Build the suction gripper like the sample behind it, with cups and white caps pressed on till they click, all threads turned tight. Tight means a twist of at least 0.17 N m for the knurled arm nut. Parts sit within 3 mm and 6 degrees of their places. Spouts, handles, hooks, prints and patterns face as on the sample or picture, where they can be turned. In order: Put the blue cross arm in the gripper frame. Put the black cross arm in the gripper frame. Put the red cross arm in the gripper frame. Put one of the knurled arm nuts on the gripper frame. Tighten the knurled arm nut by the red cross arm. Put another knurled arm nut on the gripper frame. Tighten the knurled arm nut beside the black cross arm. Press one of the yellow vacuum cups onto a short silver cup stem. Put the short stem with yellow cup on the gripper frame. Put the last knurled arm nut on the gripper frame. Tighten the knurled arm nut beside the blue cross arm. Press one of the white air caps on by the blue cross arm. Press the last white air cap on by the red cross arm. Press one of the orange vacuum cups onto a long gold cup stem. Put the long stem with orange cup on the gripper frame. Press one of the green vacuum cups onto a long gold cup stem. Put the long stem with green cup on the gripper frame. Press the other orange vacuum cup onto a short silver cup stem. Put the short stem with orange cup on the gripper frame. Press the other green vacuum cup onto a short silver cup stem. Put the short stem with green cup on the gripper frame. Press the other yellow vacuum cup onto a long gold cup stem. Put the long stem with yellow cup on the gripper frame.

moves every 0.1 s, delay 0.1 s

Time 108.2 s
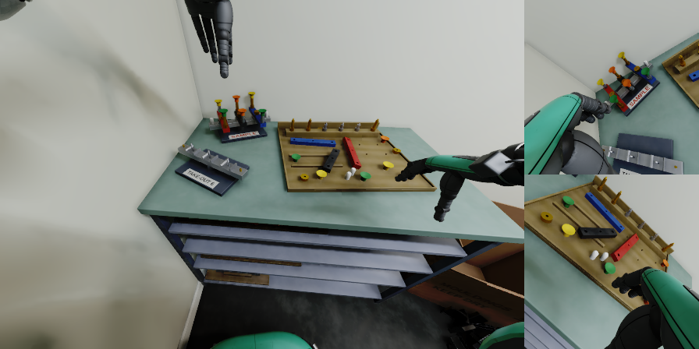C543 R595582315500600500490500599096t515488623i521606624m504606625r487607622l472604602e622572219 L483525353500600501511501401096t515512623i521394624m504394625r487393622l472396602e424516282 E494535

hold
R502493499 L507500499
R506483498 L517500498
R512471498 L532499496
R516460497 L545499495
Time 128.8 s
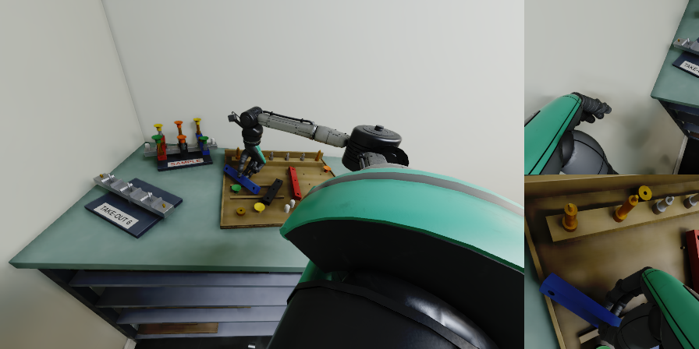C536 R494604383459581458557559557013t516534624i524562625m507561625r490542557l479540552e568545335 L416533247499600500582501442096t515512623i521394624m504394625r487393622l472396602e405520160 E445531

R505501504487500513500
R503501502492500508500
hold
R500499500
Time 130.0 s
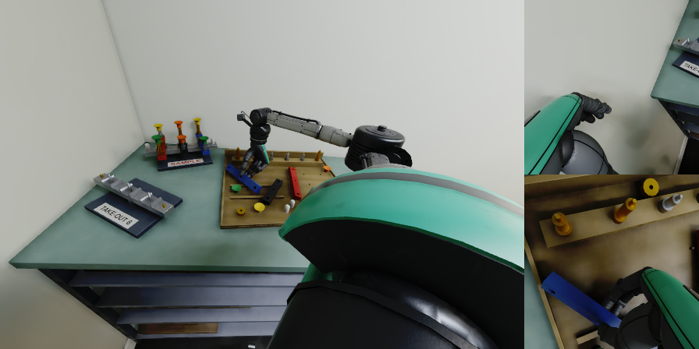C536 R496603384459581458558559557016t516532624i524564625m507563625r490542556l478541551e568545335 L416533247499600500582501442096t515512623i521394624m504394625r487393622l472396602e405520161 E445531

R501494501513500487500t500494500i500505500m500506500r500499501l501500501
R500494500513500487500t500488500i500510500m500511500r500499504l501499504
R498494498514500486500t500488500i500510500m500511499l501499503
R496494496514500486500r500499507l501499506
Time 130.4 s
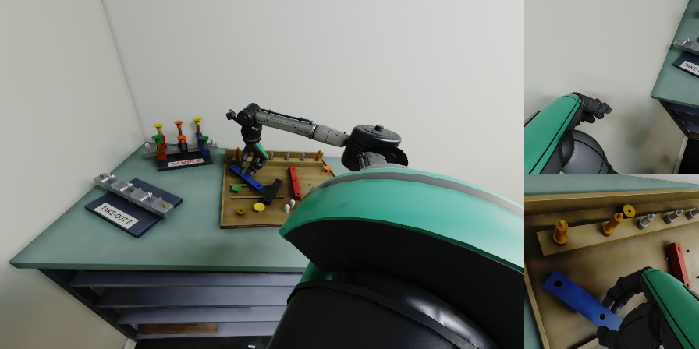C536 R497601385476594476566534566032t515524624i524571625m507571625r490541559l478540554e565545336 L416533247499600500582501442096t515512623i521394624m504394625r487393622l472396602e405520161 E445531

R495495495514500486500m500503500
R494496494513500486500r500499505
R495497494512500487500r500500502l500500502
R497498497508500492500
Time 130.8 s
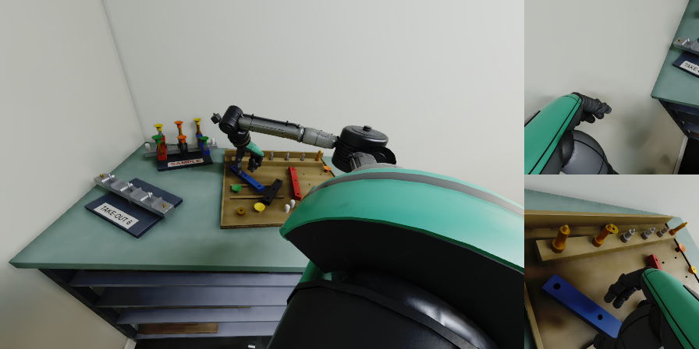C536 R496599384495600495571507570043t515518624i524576625m507576625r490540565l479539558e559547339 L416533247499600500582501442096t515512623i521394624m504394625r487393622l472396602e405520161 E445531

R499500499r500500501
hold
hold
R501498502498502500500t500502500i500498500m499497500
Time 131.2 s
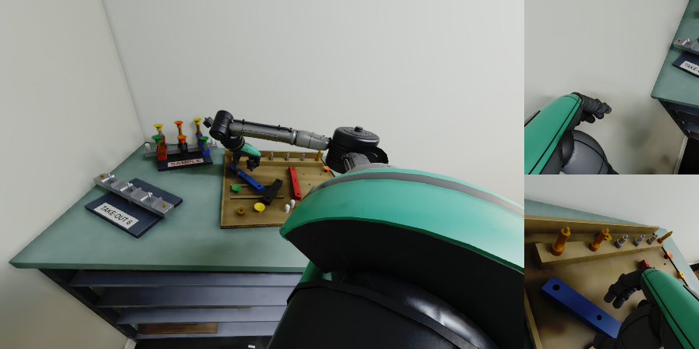C536 R495599384500600500571500571043t515518624i524576625m507576625r490540566l478539559e558548339 L416533247499600500582501442096t515512623i521394624m504394625r487393622l472396602e405520161 E445531

R502497504496504500500t500503500m499498500
R502502505496505500500t500501500e495496502
R502508504496505499500t500503500i499498500m500498500e494499502
R502507502t500508499i499496499m500496499r500500497l501500498
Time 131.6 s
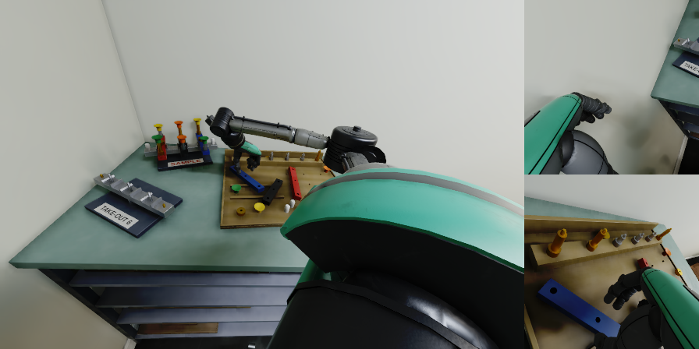C536 R496599385500600495575503566039t516520624i524574625m506574625r490540566l478539559e556547339 L416533247499600500582501442096t515512623i521394624m504394625r487393622l472396602e405520161 E445531

R501503500499502500500t500501500i500499500m500499500r500500499l501500500
Rt499498500i500501500m500501500r500500501
R500499500500500500500t499495501r500500502l500500501
Rr500500501
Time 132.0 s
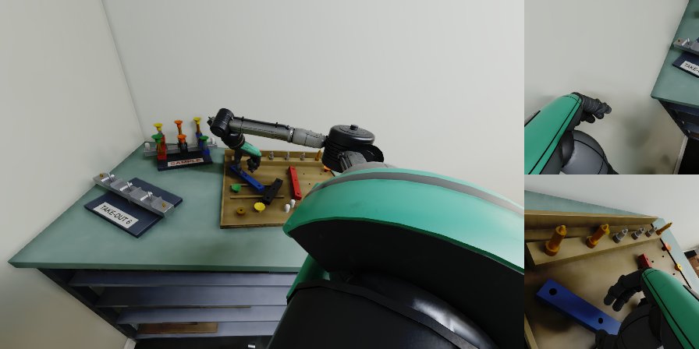C536 R497600385500600494576504564036t515522624i524573625m506573625r490540566l479539559e556547340 L416533247499600500582501442096t515512623i521394624m504394625r487393622l472396602e405520161 E445531

hold
R500501499
R500506499
R501511499
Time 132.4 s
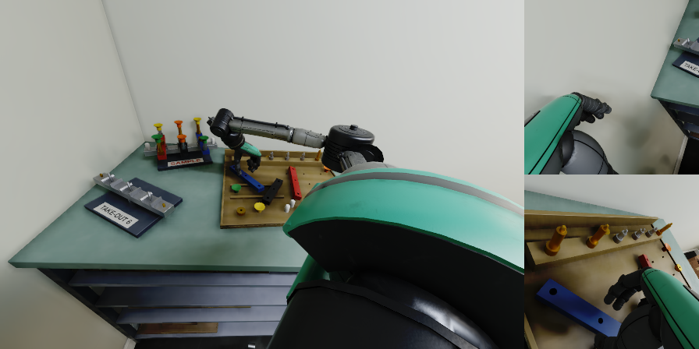C536 R496601385501600494576504565039t515520624i523573625m506574625r490540566l479539559e556547339 L416533247499600500582501442096t515512623i521394624m504394625r487393622l472396602e405520161 E445531

R500513500
R500512500
R500508500
hold
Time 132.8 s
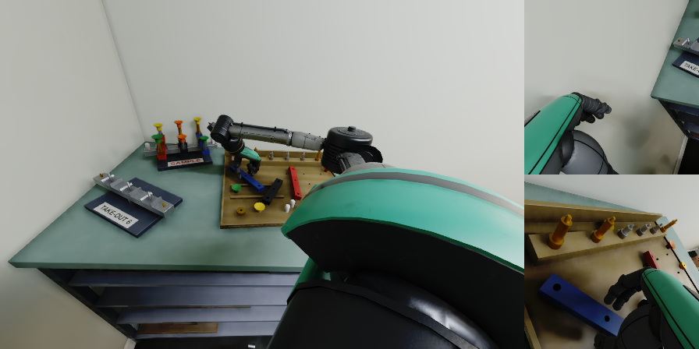C536 R497606385501600493576504565039t515520624i523573625m506574625r490540566l479539559e556549339 L416533247499600500582501442096t515512623i521394624m504394625r487393622l472396602e405520161 E445531

R500500499
hold
Rt500503500i500498500m500498500
R500500500t500509500i500493500m500492500
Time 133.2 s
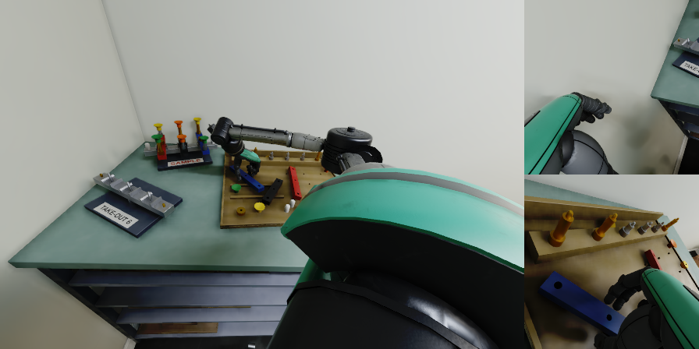C536 R497606385501600494576504565039t515520624i523573625m506574625r490540566l479539559e556549339 L416533247499600500582501442096t515512623i521394624m504394625r487393622l472396602e405520161 E445531

Rt500506500i500494500m500495500
Rt501505499i500498500m500498500r500500499
R500500500t501509498i500497500m500497499r500500497l500500498
Rt501513497i499495499m500495498l501500497
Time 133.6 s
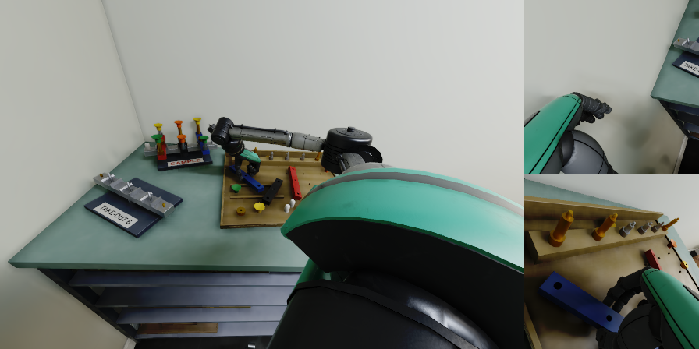C536 R497606385501600494576504565027t515527624i523568625m506569625r490540566l479539559e556549339 L416533247499600500582501442096t515512623i521394624m504394625r487393622l472396602e405520161 E445531

R500500500r500500497
R500498500t501512497i499493498m500493498r500500497l501501497
R500491499500498500500t501512497r500500497
R498482498500495500500r500500497l500500498
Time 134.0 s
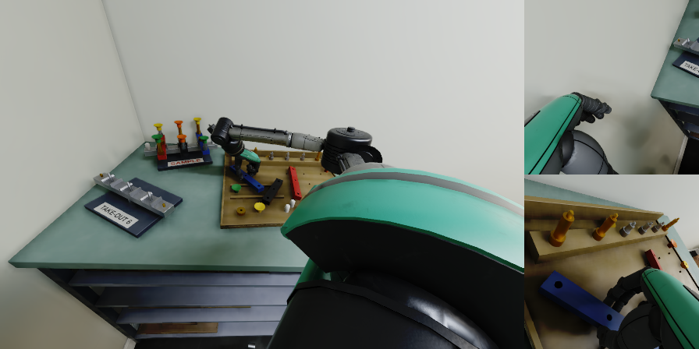C536 R497606385501600493576504565023t515529624i523567625m506568625r490540562l479540556e556548339 L416533247499600500582501442096t515512623i521394624m504394625r487393622l472396602e405520161 E445531

R493478494500490500500r500500497l500500498
R487479490501485500500
R483483486501482500500r500501497l500501498
R481486485500481500500
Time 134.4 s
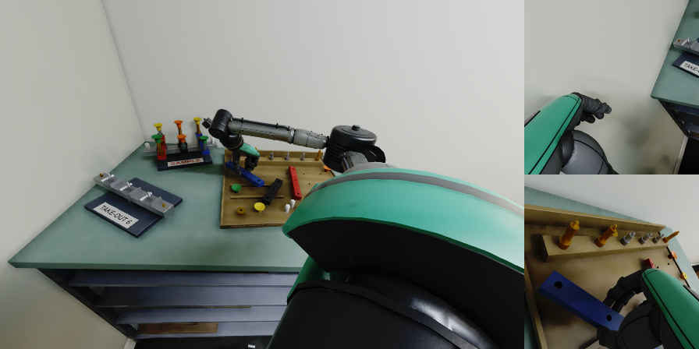C536 R493598382502600495564503577023t515529624i523567625m506567625r490540559l479540553e557547339 L416533247499600500582501442096t515512623i521394624m504394625r487393622l472396602e405520161 E445531

R481488485500481501500
R481488485501482501500r500501499l500501499
R481489484501482501500
R480490484500481500500
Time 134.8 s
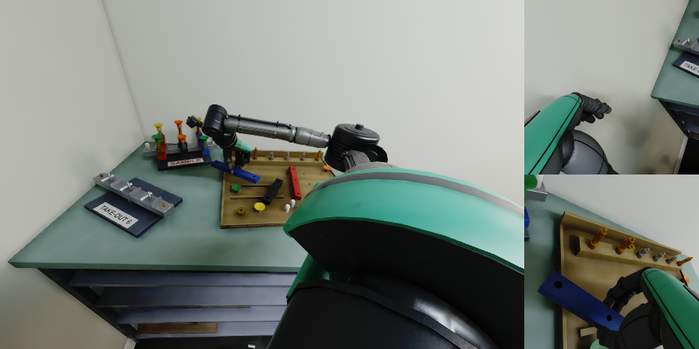C536 R485593376503600496541503591023t515529624i523567625m506567625r490541557l478541552e557546339 L416533247499600500582500442096t515512623i521394624m504394625r487393622l472396602e405520161 E445531

R480491484500481500500r499501499
R480491484500482501500
R479491484500482501500
R480491484500482501500
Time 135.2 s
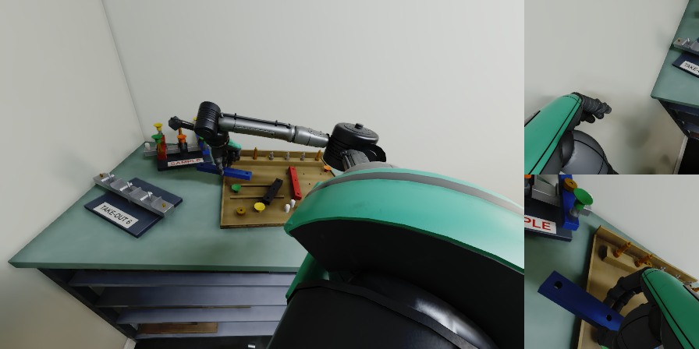C536 R476590369503600497515503599023t515529624i523567625m506567625r490542556l478542551e556546339 L416533247499600500582501442096t515512623i521394624m504394625r487393622l472396602e405520161 E445531

R480492484500481501500e498495501
R480492483500481501500
R480492483500482501500
R480493483500482501500
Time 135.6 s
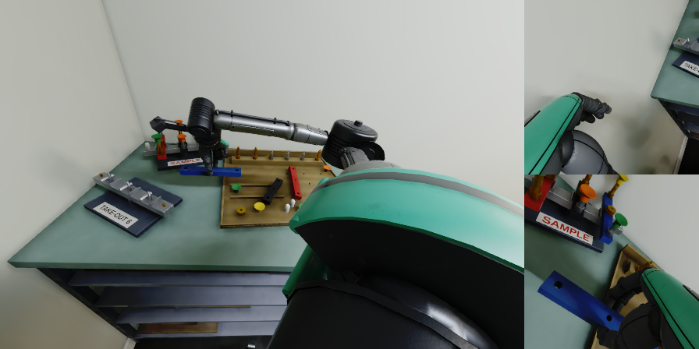C536 R468586363503600498488502599023t515529624i523567625m506567625r489542556l478542551e555544340 L416532246499600500582501442096t515512623i521394624m504394625r487393622l472396602e405520161 E445531

R480493484500481501500
R480493484500481501500
R479493484500482501500
R479494483500482501500
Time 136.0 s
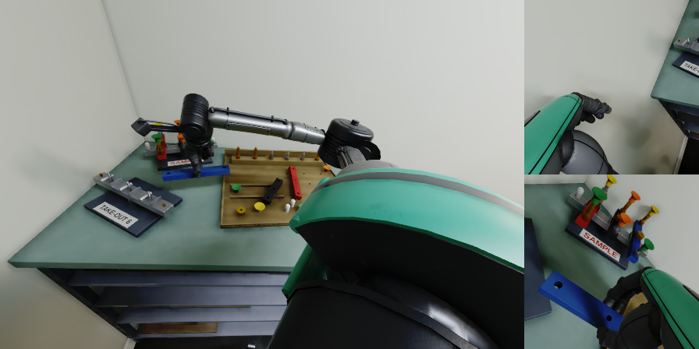C536 R459584356503600499462502592023t515529624i523567625m506567625r489542556l478542551e552545340 L416532247499600500582501442096t515512623i521394624m504394625r487393622l472396602e405520161 E445531

R479495483500481501500
R480495484500481501500
R480495484500482501500
R480495484500482501500
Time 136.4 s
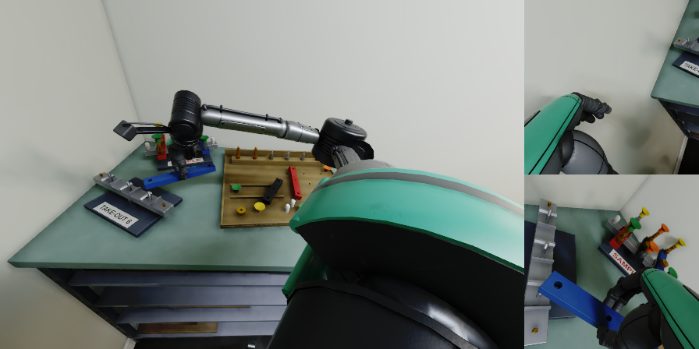C536 R450582349502600500438501579023t515529624i523567625m506567625r489542556l478542551e549545341 L416532247499600500582501442096t515512623i521394624m504394625r487393622l472396602e405520161 E445531

R480497483500482501500
R479498483500482501500
R479499484499481501500
R480500484499481501500
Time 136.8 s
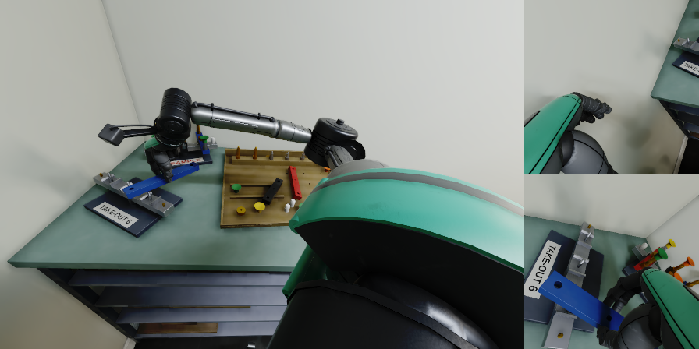C536 R441581342501600500420501560023t515529624i523567625m506567625r489542556l478542551e544546342 L416532247499600500582501442096t515512623i521394624m504394625r487393622l472396602e405520161 E445531

R483504486500483501500e491499501
R487508489500486501500
R493506494500491501500
hold
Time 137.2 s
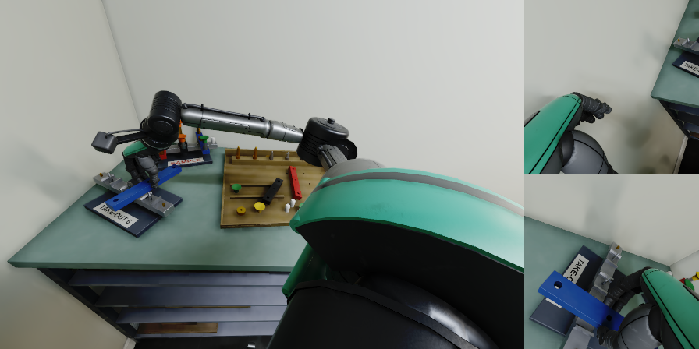C536 R435584337501600500408500540023t515529624i523567625m506567625r489542556l478542551e541546342 L416532246499600500582501442096t515512623i521394624m504394625r487393622l472396602e405520161 E445531

hold
hold
hold
hold
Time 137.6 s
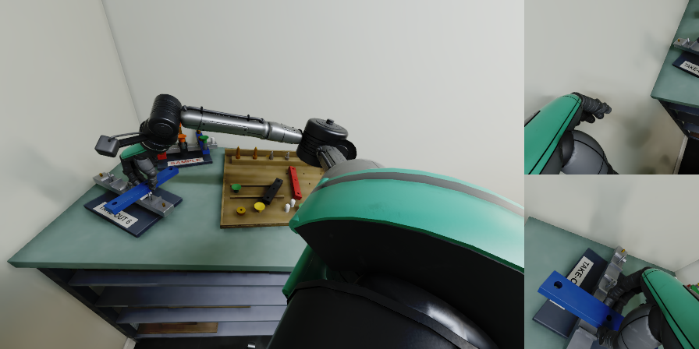C536 R435584337500600500408500539023t515529624i523567625m506567625r489542556l478542551e541546342 L416532246499600500582501442096t515512623i521394624m504394625r487393622l472396602e405520161 E445531

R499500500
R498502500499501499500
R497503501499501498500
R498504501
R499504501
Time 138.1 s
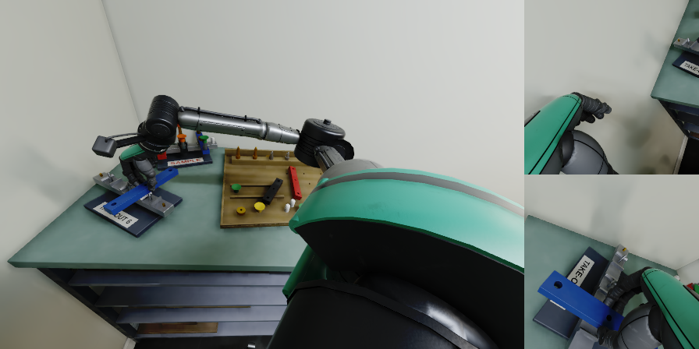C536 R434586337502600499408502539023t515529624i523567625m506567625r489542556l478542551e539547342 L416532246499600500582501442096t515512623i521394624m504394625r487393622l472396602e405520161 E445531

R500504500
R500504499
R500505499
R500505499
